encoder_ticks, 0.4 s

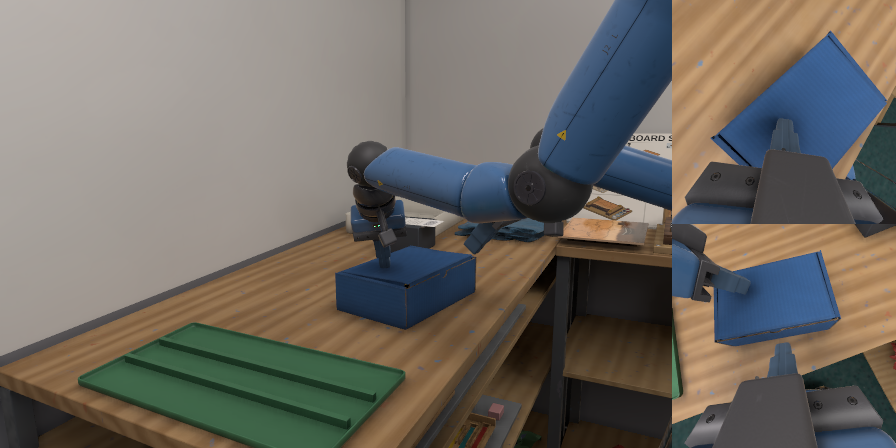R joints -39 -4 113 -23 -79 38, 466 -13 133, 62 0 -79, 0 -100 0, 0. L joints -7 23 74 25 -81 -45, 619 55 96, 22 -44 -87, -80 -60 10, 0. Torso joints 781. Base. Camera -20 882 394, 66 -72 -21, -74 -67 -3
1603,1998,3337,1783,1153,2476,0,1967,2309,2895,2329,1127,1537,0,781,0,0,2048

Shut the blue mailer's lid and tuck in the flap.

1614,1987,3353,1788,1153,2464,0,1965,2308,2884,2329,1135,1535,0,781,0,0,2048
